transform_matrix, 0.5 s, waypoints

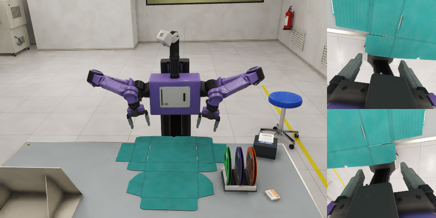R 342 -207 897, 0 21 -98, -2 -98 -21, 94. L 349 189 882, -1 -22 -98, -2 -98 22, 94. Base. Camera 1929 35 1744, -90 -6 -42, -5 100 -3
right matrix: 1.000 -0.023 0.003 0.342 -0.023 -0.978 0.206 -0.207 -0.002 -0.206 -0.979 0.897; gripper: 0.094
left matrix: 1.000 -0.024 -0.009 0.349 -0.026 -0.976 -0.218 0.189 -0.003 0.218 -0.976 0.882; gripper: 0.094
base: 0.000 0.000 0.000

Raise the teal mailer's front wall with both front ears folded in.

right matrix: 1.000 -0.023 0.003 0.341 -0.023 -0.978 0.206 -0.206 -0.002 -0.206 -0.979 0.876
left matrix: 1.000 -0.022 -0.007 0.349 -0.023 -0.978 -0.208 0.191 -0.002 0.208 -0.978 0.857
